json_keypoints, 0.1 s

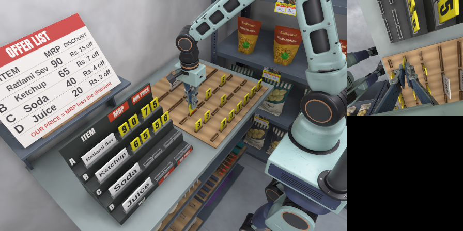R 451 87 181, 0 -1 -100, 100 2 0, 4. Base. Camera -25 639 847, 52 -48 -70, -75 -66 -10
{"arm": {"points": [451.2, 88.3, 301.1, 439.0, 87.2, 181.1, 462.8, 87.7, 181.1]}, "base": [0.0, 0.0, 0.000]}

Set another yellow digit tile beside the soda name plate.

{"arm": {"points": [451.0, 142.9, 301.9, 441.3, 143.1, 181.9, 461.3, 143.5, 182.0]}, "base": [0.1, 0.0, 0.000]}
